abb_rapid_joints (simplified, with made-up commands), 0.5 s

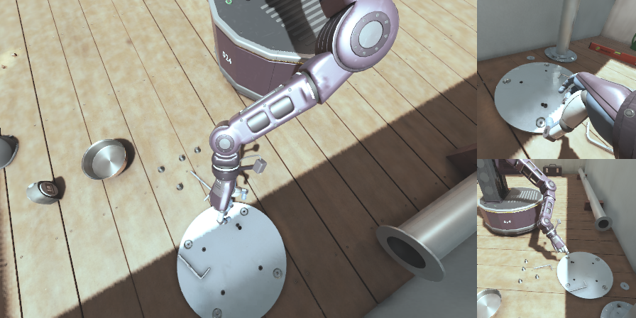R joints 50 3 116 82 2 -55 -46, 392 -503 100, 49 14 -86, 28 -96 0, 35, tips 12 7 94, 13 72 94, 5 36 63, -8 34 55, -18 33 50. Torso joints 61. Camera 401 -504 555, -25 18 -95, 59 80 0
MoveAbsJ [50.4,3.3,115.7,81.7,1.6,-55.2,-45.5], v10, fine, tool0;
g_MoveTo 35.1;
Set_thumb [12.3,6.6,93.7];
Set_index [13.0,72.2,94.4];
Set_middle [5.5,36.4,62.8];
Set_ring [-8.1,33.8,55.4];
Set_little [-18.3,33.0,49.8];
Set_torso [60.8];

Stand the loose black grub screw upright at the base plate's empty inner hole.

MoveAbsJ [50.9,1.9,115.5,86.1,1.1,-57.9,-45.1], v40, fine, tool0;
g_MoveTo 35.3;
Set_thumb [12.2,6.6,93.7];
Set_index [13.1,72.4,94.4];
Set_middle [5.5,36.4,62.9];
Set_ring [-8.2,34.0,55.4];
Set_little [-18.1,33.0,49.8];
